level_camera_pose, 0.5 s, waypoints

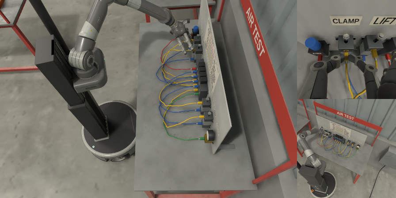R 202 1205 1177, 65 76 -5, -8 0 -100, 6, tips 0 -17 175, 30 126 155, 0 13 177, -30 125 156. Base. Camera 1368, -7 87 49, 100 8 0
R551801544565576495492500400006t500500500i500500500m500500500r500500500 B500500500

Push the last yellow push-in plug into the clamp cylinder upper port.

R555801544565576495492500400000t500529485m500456472
